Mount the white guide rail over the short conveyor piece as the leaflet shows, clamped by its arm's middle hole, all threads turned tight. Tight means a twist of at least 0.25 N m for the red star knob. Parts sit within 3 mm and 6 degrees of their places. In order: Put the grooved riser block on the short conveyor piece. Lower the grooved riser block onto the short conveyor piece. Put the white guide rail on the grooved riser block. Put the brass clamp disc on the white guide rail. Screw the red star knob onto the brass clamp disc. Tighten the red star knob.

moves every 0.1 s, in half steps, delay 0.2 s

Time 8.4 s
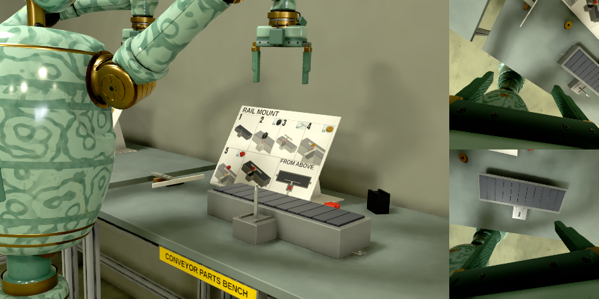C511 R531518563499600500591500459110e499466497 L440518627499600501591501460110e369472633

hold
B500499497
B501496488
R500500498 B502492477
L504500497 B503487466
B503483455
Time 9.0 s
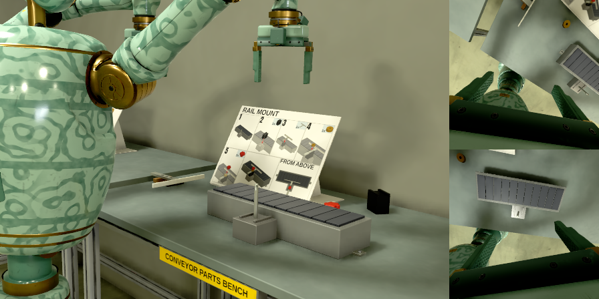C511 R532517559500600499590500457110e499466496 L443518625500600501590501457110e371472633

B504480446
B505478437
B505475431
B505473426
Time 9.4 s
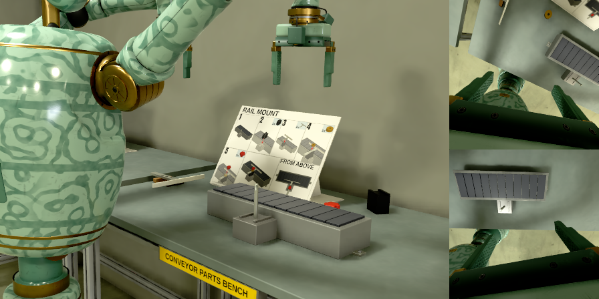C511 R542518532499600500582500443110e499466473 L466518612500600501582501443110e397472632

B505472423
B505471421
B505471421
B505472424
